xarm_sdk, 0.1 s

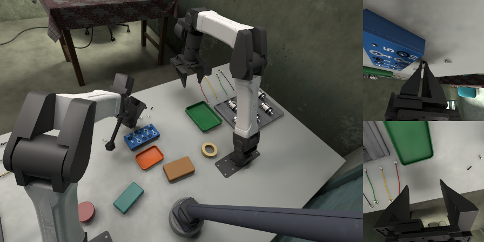R 399 -296 914, -7 2 -100, 6 100 2, 75. L 381 -14 814, 26 -52 -82, 90 43 1, 7. Camera -52 176 1440, 44 -46 -77, -56 -81 16
right.set_servo_cartesian([399.1, -295.7, 914.0, 178.9, -3.9, 176.5])
right.set_gripper_position(850)
left.set_servo_cartesian([380.8, -14.1, 813.7, 179.0, 35.2, 114.7])
left.set_gripper_position(78)

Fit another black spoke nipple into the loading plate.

right.set_servo_cartesian([399.1, -295.6, 914.0, 178.9, -3.9, 176.5])
left.set_servo_cartesian([380.8, -14.1, 813.6, 179.0, 35.2, 114.7])
left.set_gripper_position(44)
